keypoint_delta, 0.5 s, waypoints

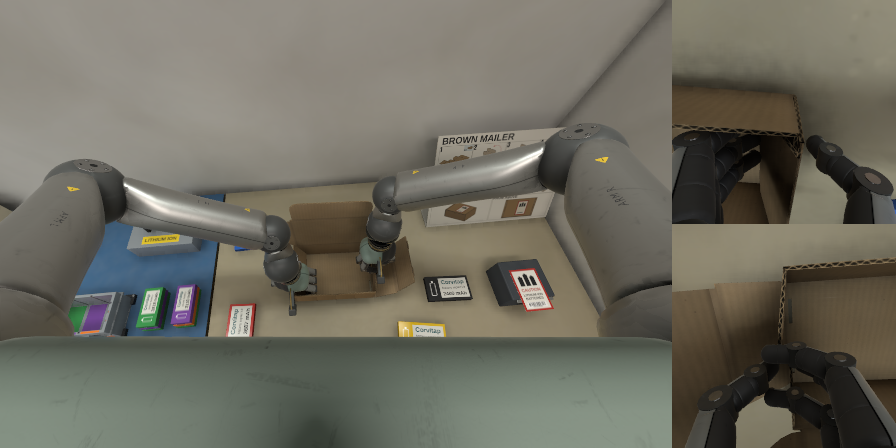R 110 749 297, 3 100 0, -100 3 -6, 15, tips 0 -14 145, 23 -10 130, 0 18 147, -23 -13 129. L -114 780 246, 0 99 13, -100 1 -5, 45, tips 0 32 145, 23 -31 146, 0 -31 147, -23 -30 147. Base. Head 0 60. Camera 813, 0 87 50, 100 0 0

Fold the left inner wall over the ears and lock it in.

R501510496506500496497500496t500500500i500507506m500501500r500508507 L498502500504500500496500500t500500500i500504500m500502500r500500500 B500500500 E497499
